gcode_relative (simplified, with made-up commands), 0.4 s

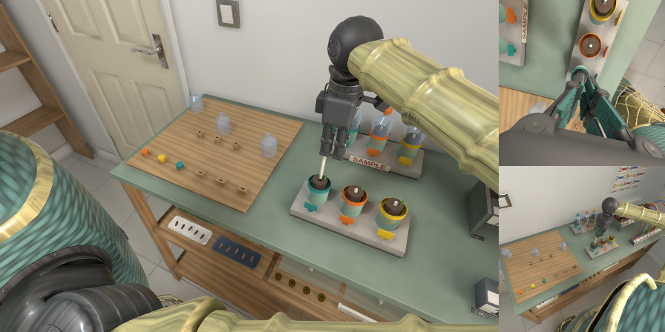R 600 -289 209, 0 -1 -100, -99 -14 0, 6. Camera 120 -429 627, 56 45 -70, 59 -81 -5

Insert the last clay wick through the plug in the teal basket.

G91 G1 X0.0 Y0.7 Z-18.4 A0.0 B0.0 C0.0 S4.1
